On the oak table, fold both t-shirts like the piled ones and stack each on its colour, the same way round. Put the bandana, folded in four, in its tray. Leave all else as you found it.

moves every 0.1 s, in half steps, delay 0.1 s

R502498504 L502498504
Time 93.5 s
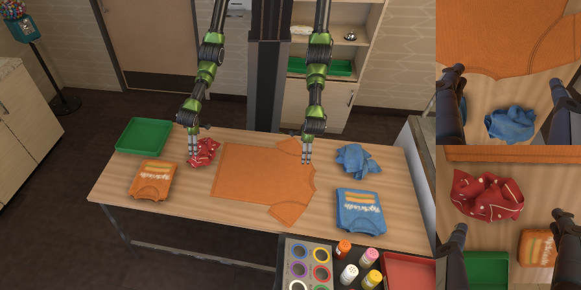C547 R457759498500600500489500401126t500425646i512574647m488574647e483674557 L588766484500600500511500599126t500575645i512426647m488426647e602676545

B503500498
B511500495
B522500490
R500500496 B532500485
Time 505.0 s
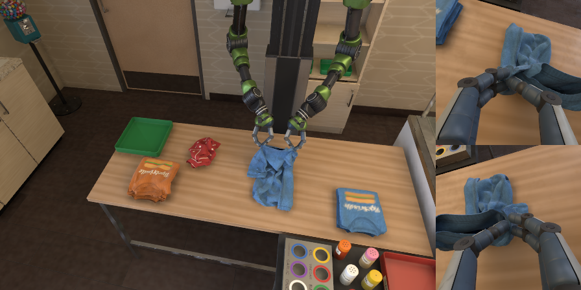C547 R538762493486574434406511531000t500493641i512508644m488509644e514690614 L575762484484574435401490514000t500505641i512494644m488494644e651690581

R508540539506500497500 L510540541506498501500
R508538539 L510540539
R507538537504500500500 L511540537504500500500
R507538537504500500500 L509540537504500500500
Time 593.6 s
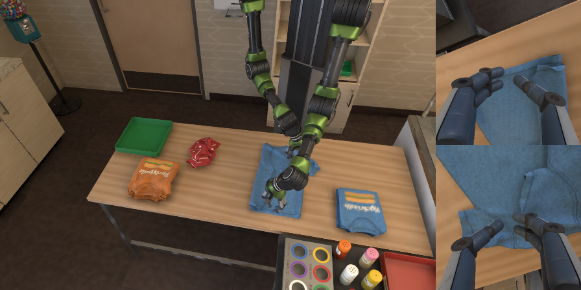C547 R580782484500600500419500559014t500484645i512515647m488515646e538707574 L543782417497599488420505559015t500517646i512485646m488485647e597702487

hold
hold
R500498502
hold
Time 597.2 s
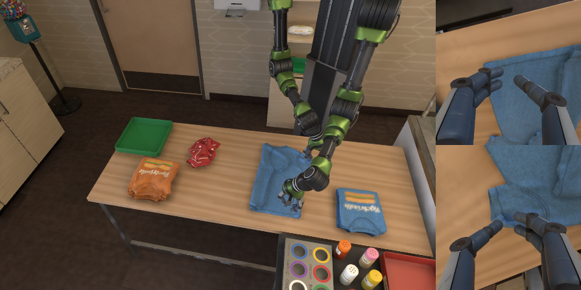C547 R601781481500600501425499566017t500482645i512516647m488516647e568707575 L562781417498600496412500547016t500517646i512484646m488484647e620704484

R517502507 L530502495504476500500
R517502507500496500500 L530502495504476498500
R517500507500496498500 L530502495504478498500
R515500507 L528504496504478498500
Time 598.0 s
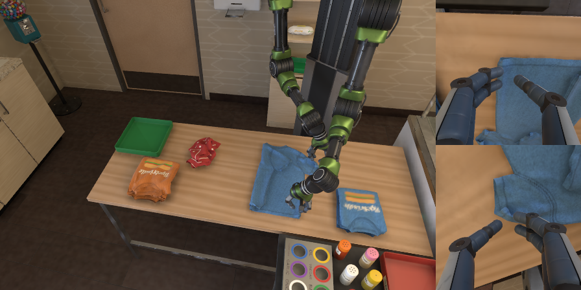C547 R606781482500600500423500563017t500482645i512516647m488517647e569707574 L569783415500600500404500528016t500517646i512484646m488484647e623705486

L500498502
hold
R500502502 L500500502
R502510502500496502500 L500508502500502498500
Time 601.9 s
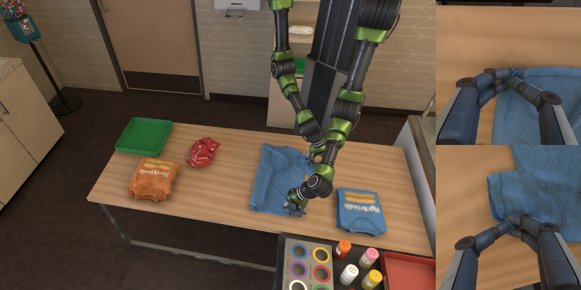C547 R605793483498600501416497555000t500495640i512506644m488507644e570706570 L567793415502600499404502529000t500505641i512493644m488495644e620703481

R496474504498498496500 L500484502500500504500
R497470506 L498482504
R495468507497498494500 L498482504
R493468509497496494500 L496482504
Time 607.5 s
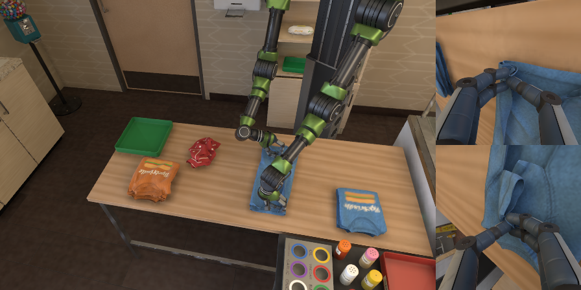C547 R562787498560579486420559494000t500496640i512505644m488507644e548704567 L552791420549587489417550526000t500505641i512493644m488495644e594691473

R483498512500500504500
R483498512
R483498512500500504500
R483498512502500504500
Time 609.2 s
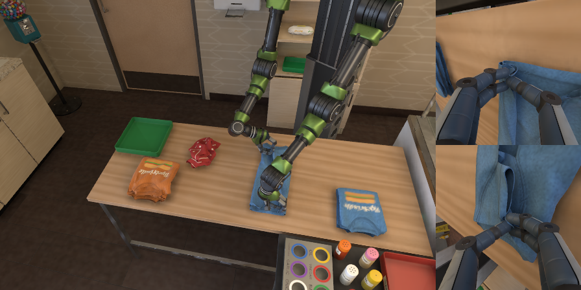C547 R553787503555583487416554495000t500496640i512505644m488507644e548705571 L552791420549587489417550526000t500505641i512493644m488495644e594691473

hold
R500500502
R500504502500500502500 L500498502
R498504502
R498504502500500504500t500519489 L498498502t500481489m500516492
R498502502501500506500t500517490i500485492m500484492 L498498502t500482490i500517492m500515493
R498502502503500508500t500516491i500485493m500485493 L496498502500500504500t500483490i500516492m500514493
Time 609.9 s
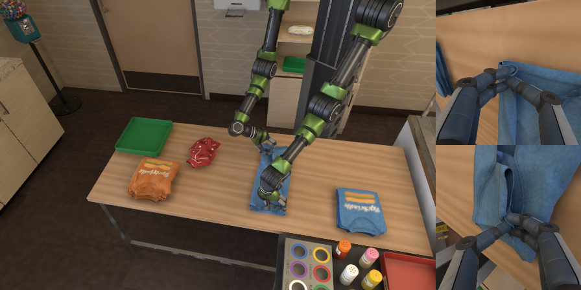C547 R552787503553584487415553495000t500496640i512505644m488507644e548705571 L551791420549587489417550526000t500505641i512493644m488495644e594690473

R498500502503500510500t500511495i500490496m500489496 L496496502501500506500t500489495i500511495m500509496
R498500502503500514500t500497501i500502500m500501500 L498494502501500510500t500502501i500499500m500498500
R498500502503500516500t500488504i500510502m500509502 L498494504503500514500t500512504i500492502m500490502
R498500504504500520500t500487505i500511502m500510502 L498496504503500516500t500513505i500491502m500489503
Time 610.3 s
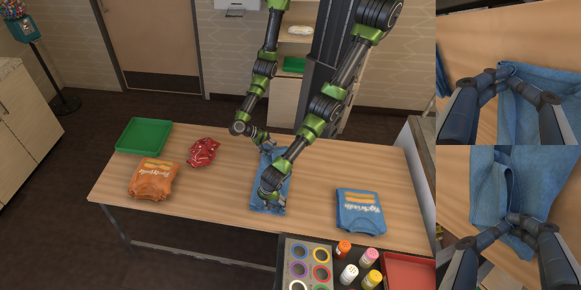C547 R552788503549587489413548495000t500494641i512507645m488508645e549706572 L551791420546588490416547526000t500506642i512491645m488493644e595691473

R496500504504500522500t500487504i500511502m500510502 L496496504504500518500t500513504i500490502m500489503
R496498502504500522500t500494502i500506501 L496496502504500520500t500506501i500495501m500494501
R494500503506500524500t500498500m500502500 L492496503504500524500t500502500m500498500
R492500503506500528500 L490496505506500528500
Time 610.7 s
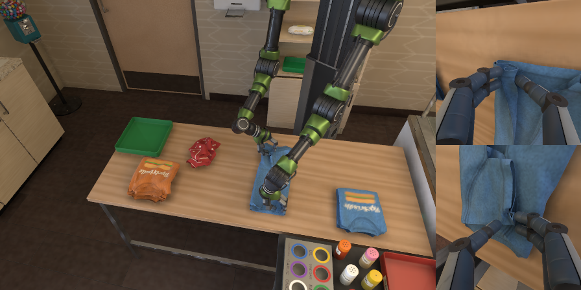C547 R550788503537593492407537497020t500481646i512518647m488518646e552707576 L549791421535593492411536528020t500519646i512482647m488482647e601695476

R490500503507500532500 L486498505507500534500
R486500503507500536500 L487498507509500537500
R484500501507500536500 L483498508507500537500
R482500504507500534500 L483496508507500536500
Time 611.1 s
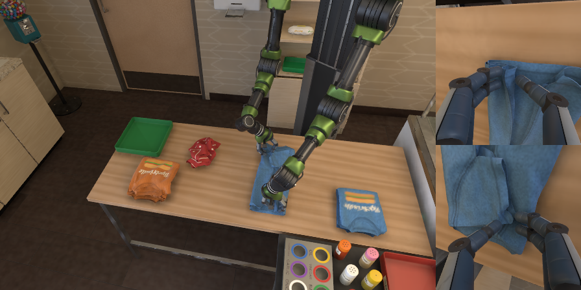C547 R548788504520598496402520498020t500481645i512518647m488518646e555708579 L547791422517598496406518529020t500519646i512482647m488482647e606698478

R482496504506500528500 L478494506505500530500
R480492504504498524500 L478492506504498524500
R482488504504498522500 L478486506504498518500
R482484504504496520500 L482482506503496512500
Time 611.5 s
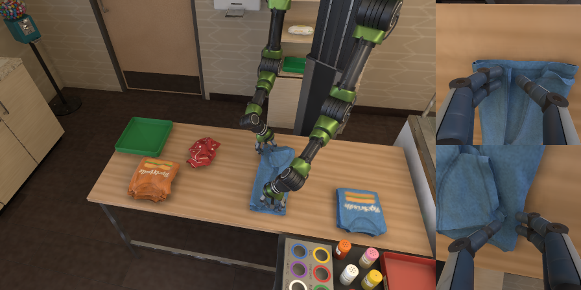C547 R545788504506600499400506498020t500481645i512518647m488518646e557708581 L543790422503600499404503528020t500519646i512482647m488482647e609700479

R484480505502496518500 L491476507
R487478507499492516500 L499472506500496504500
R487474509495490516500 L507464507498496502500
R489470509493486517500m500501500 L511458509496496502500i500499500
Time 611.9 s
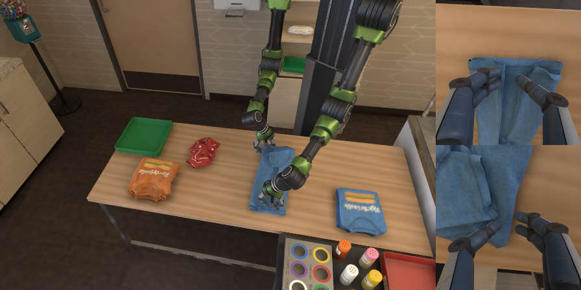C547 R542785505496600499400496494020t500481645i512518647m488518646e558708583 L542786423500600500404500527020t500519646i512482647m488482647e611701482

R489466509491484517500 L515452509
R489464511489480517500 L517448511496496500500
R489464511485478517500 L519448512496496500500
R491464513486476519500t500499500 L521448512494496501500t500501500m500499500
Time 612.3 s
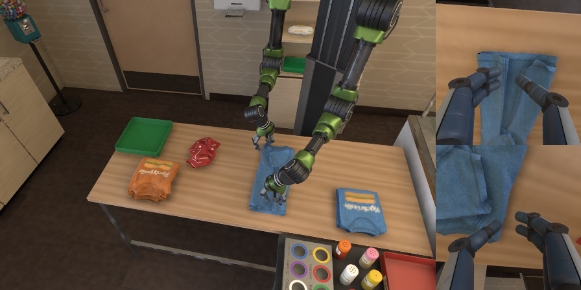C547 R540779506487599493402486485021t500481645i512518647m488518646e560709587 L544778424499600497403500525021t500519646i512481647m488482647e615704487

R493466513486474519500 L523452514
R495466512486474519500 L523454514496496500500
R497470510488474519500 L523460514496496500500
R499474510490474521500i500501500m500501500 L523466514498496500500
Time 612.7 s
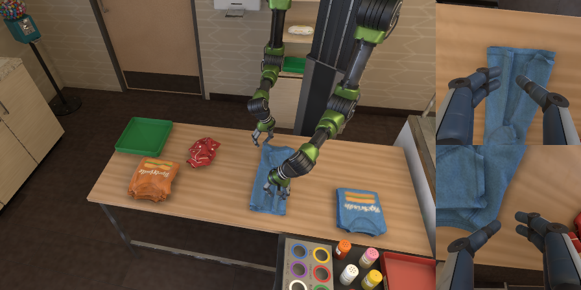C547 R539775507480597484406476474021t500480645i512518647m488518646e562709592 L547772426499600495403500523022t500520646i512481647m488481647e619705491

R501478510492472523500 L525468514498496500500
R503482510494472523500 L527468514498496500500
R503482508494470525500 L529468515498496500500
R505484510496470524500t500499500 L532468517498496500500i500499500
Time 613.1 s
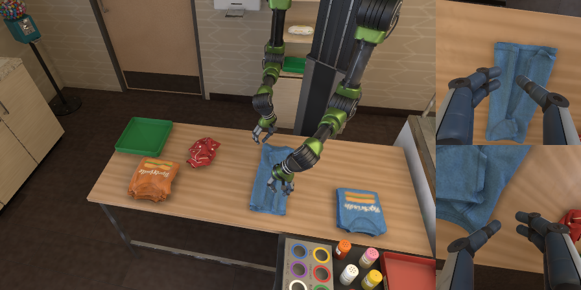C547 R538771508472593476415464462022t500480645i512519647m488519646e564709597 L551767428499600494402500521022t500520646i512481647m488481647e622707495

R505484510496468526500 L534470519498496500500
R505486510498466528500 L536470521498496500500
R505486510501464530500 L536472521498494502500
R507486507503464530500 L538472521
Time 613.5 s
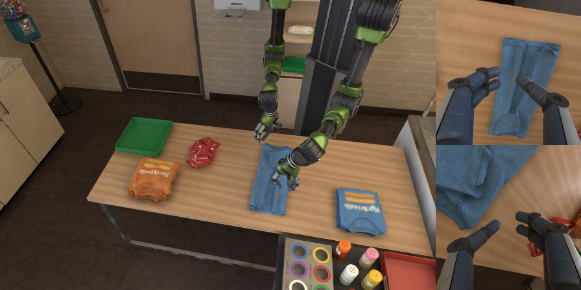C547 R539768509463587468431451447023t500479645i512519647m488519646e565709603 L557762431498600493402500518022t500520646i512480647m488481647e627708501

R507488509505464530500 L538472521498496500500
R507490509507464530500 L540472523498496500500
R507490509507462530500 L540472523498496500500
R507492509509462529500 L540474525500496500500t500501500m500499500
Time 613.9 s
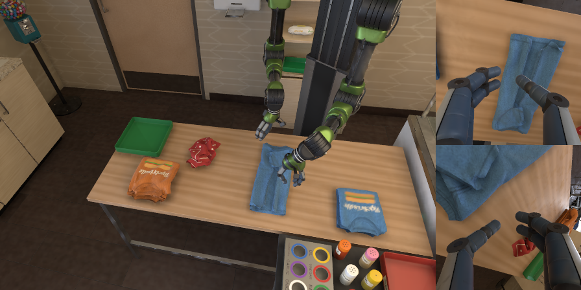C547 R540767510457582463449444435023t500479645i512519647m488519646e564709605 L562758433498600492401499516022t500520646i512480647m488481647e630709504

R507494509511464529500 L540476525500494500500
R507496507512466527500 L538478523
R505496506510476519500 L528484518
L515490511
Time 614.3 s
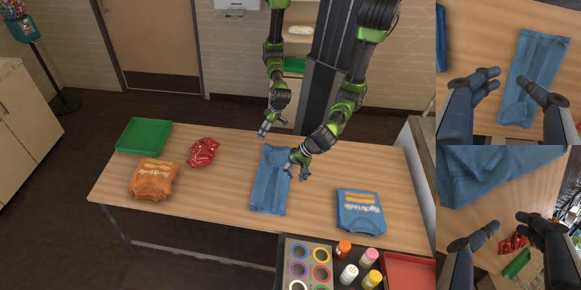C547 R540766511452577458472442424023t500479645i512519647m488519646e563709607 L568754437498600491401499514024t500521646i512480647m488480647e634709510

hold
hold
hold
R504498504507490507500 L513492511498498500500
R507498505511478515500 L524486518498496500500
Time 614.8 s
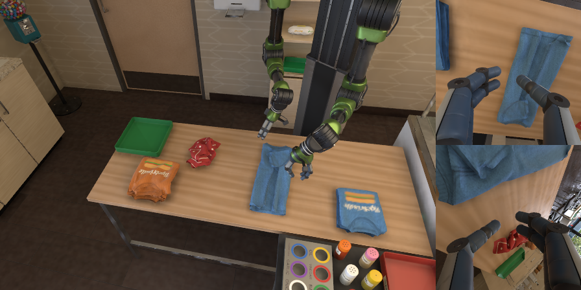C547 R540766511452577458477442422023t500479645i512519647m488519646e563708607 L569754437498600492401499513024t500521646i512480647m488480647e636709512

R509498507516470523500 L532482525
R511498509518466524500 L535480527498496502500
R513498509518464526500 L535480527498496502500
R515498509520464526500 L533482527500494500500
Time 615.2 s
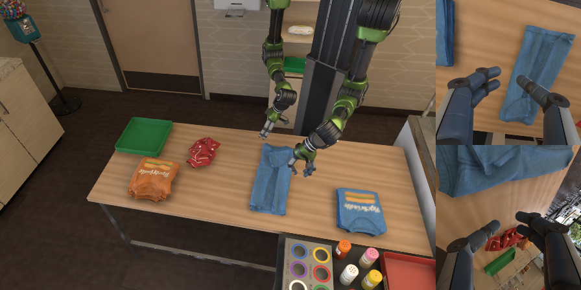C547 R541766512450575457493447416023t500479645i512519647m488519646e562709607 L573751440498600491401499512024t500521646i512480647m488480647e638709515

R517500507523462528500 L529484528500494500500
R517500507523462528500 L527486530
R519498506523462528500 L523486530500496500500
R519498506522464526500 L521488530500496500500
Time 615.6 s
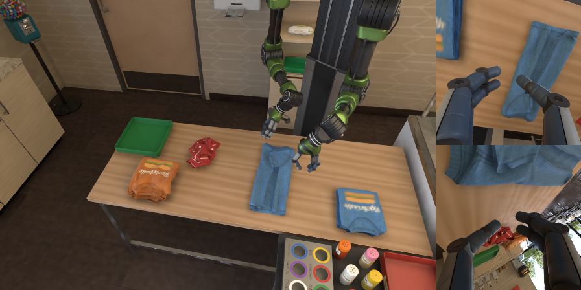C547 R544765513448573455518458411023t500479645i512519647m488519646e561709607 L578749444497599490400498509024t500521646i512480647m488480647e641709521

R519498506524464526500 L519490530500496500500
R519498506524464526500 L515492531500494500500
R519498506526464526500 L513494529
R521498506526464526500 L509494529500494500500
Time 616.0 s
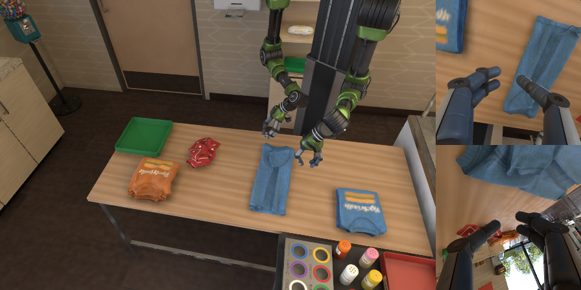C547 R547765514447571454543476413023t500479645i512519647m488519646e560709606 L581747450498599490400498506024t500521646i512480647m488480647e645708527

R520496504526464524500 L509494529
R520496504528464522500 L507494532500496502500
R522494504530464519500 L507494532500496502500
R522492504532464517500 L507494532500494500500
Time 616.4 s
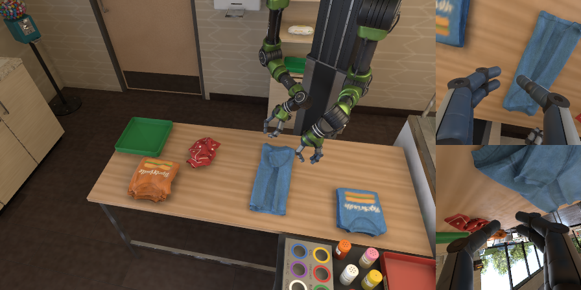C547 R549765514447571454560493420023t500479645i512519647m488519646e559709605 L582746453498599490400498504024t500521646i512480647m488480647e647707530

R524490502533462515500 L507496532
R524488502535462513500 L507496530502494500500
R526486502535460511500 L507496532
R526486502535460509500 L507496532502496502500
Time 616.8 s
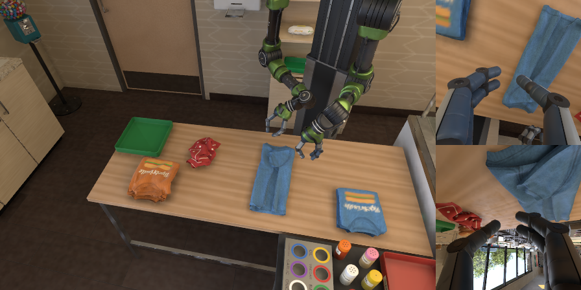C547 R554763515451576457576514437023t500479645i512519647m488519646e559709604 L583746459498600491400498501024t500521646i512480647m488480647e651705534

R526484502535460507500 L507496532502496500500
R526484500535462505500 L507496532502494500500
R524482500534462503500 L507494530502494500500
R522482500532462503500 L507496530502494500500
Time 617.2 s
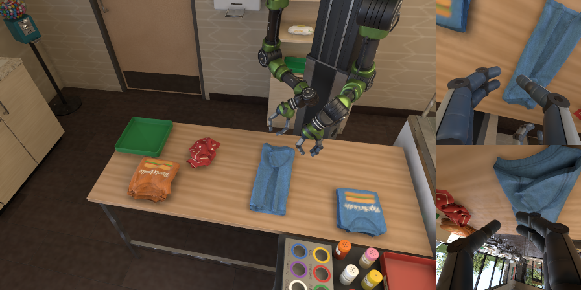C547 R557761515456581461586526456023t500479645i512519647m488519646e558709604 L584745463498600491400498498024t500521646i512480647m488480647e654704536

R520482500530462501500 L507496532
R520482500528462502500 L507496532502496500500
R520482500528462500500 L507496532502494500500
R520480500528462498500 L507498532504494500500
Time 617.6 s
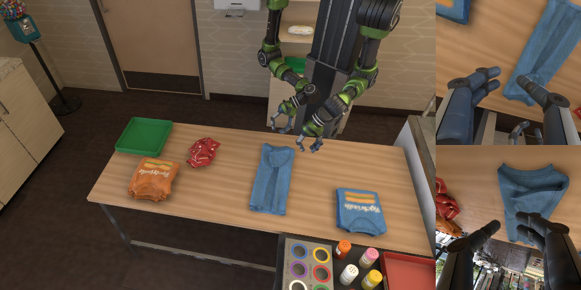C547 R561759514463587468592532480023t500479645i512519647m488519646e558709605 L585745468498600492400498496024t500521646i512480647m488480647e658703539

R520478498526464496500 L507498532
R518478498526464494500 L507498532504496500500
R518476498526464494500 L505498532504496500500
R518476498525462492500 L505498532504494500500
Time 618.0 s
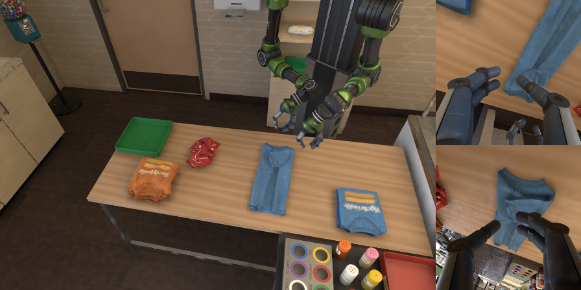C547 R564756514470592474595532503023t500479645i512519647m488519646e557709606 L586744472499600494400498493024t500521646i512480647m488480647e661701541

R518474498525464490500 L505498532
R516474499523464488500 L505496532502494500500
R516472499523464486500 L505498532504494500500
R516472499523464486500 L505498532504494500500
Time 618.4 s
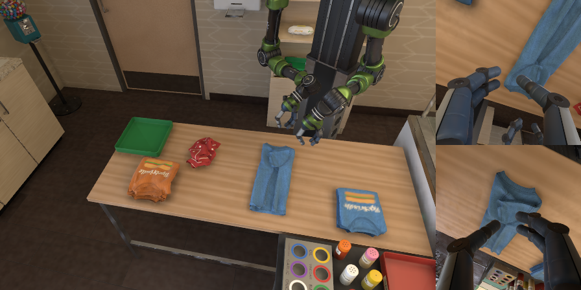C547 R568752514481597483593523529023t500479645i512519647m488519646e558708606 L587744478499600496401499489024t500521646i512480647m488480647e667699542

R516470497523466484500 L505498534504494500500
R516468497521466482500 L505498534504496500500
R514468497520468480500 L505498534504496500500
R512470497518470480500 L505500530504496500500
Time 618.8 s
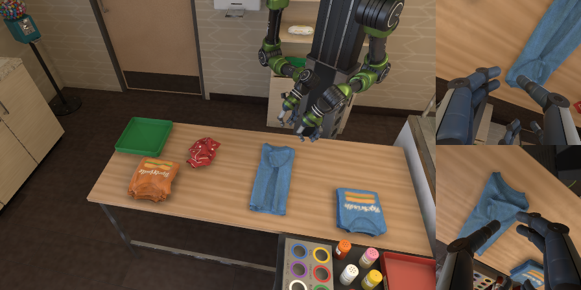C547 R570748514490599492588512546023t500479645i512519647m488519646e559709605 L588744482499600498401499487024t500521646i512480647m488480647e671697542

R508478497513478487500 L504500524
hold
hold
hold
